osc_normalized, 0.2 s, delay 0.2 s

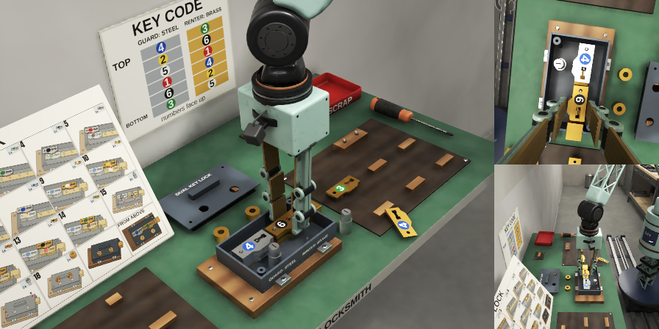R 812 119 67, 0 0 -100, 85 -52 0, 41. Base. Camera 619 887 750, 26 -77 -59, -96 -26 -8

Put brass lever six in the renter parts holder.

[0.000, 0.000, 0.000, 0.000, 0.000, 0.000, 0.77, 0.000, 0.000, 0.000]
